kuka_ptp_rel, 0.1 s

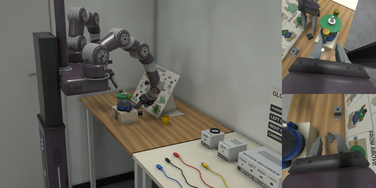R joints -18 65 43 49 74 46 34, 437 95 67, -13 69 -72, 98 17 -1, 46. L joints 44 12 79 85 58 53 5, 284 197 185, 20 -74 -64, -97 -26 0, 44. Torso joints 853. Base. Camera -436 -1794 803, 40 87 -30, 91 -42 0

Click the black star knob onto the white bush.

R: PTP_REL {A1 -0.32, A2 0.49, A3 -0.28, A4 -0.33, A5 0.07, A6 -0.08, A7 0.28}
